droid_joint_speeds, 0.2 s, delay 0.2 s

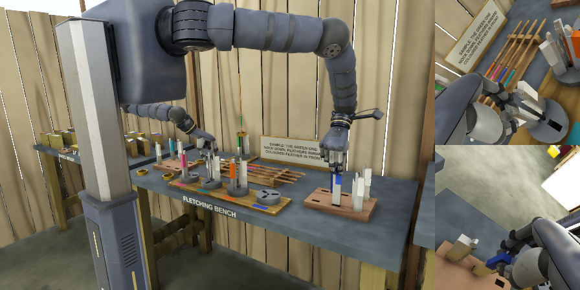R joints 82 47 -126 64 -69 87 7, 439 -445 908, 0 0 -100, -100 -6 0, 6, tips 15 35 124, 25 56 125, 6 56 125, -10 43 56, -22 41 51. L joints 35 42 -88 124 2 -65 66, 355 62 892, 2 -1 -100, -89 46 -2, 12, tips 15 -33 124, 24 -61 125, 8 -60 125, -10 -42 56, -22 -42 51. Torso joints 842. Base. Camera -421 -744 1221, 70 67 -24, 68 -73 -6

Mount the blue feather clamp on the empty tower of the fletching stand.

[-0.06, 0.23, 0.19, 0.17, 0.59, 0.07, 0.72, 1.00, 0.000, 0.000, 0.000, 0.000, 0.000, 0.000, 0.000, 0.000, 0.000, 0.000, 0.000, 0.000, 0.000, 0.000, 0.000, 0.12, 0.25, 0.17, 0.32, 0.26, -0.14, -0.04, 0.77, 0.000, 0.000, 0.000, 0.000, -0.005, 0.000, 0.000, 0.000, 0.000, 0.000, -0.003, 0.010, 0.000, 0.001, 0.008, 0.000, 0.000, 0.000, 0.00]
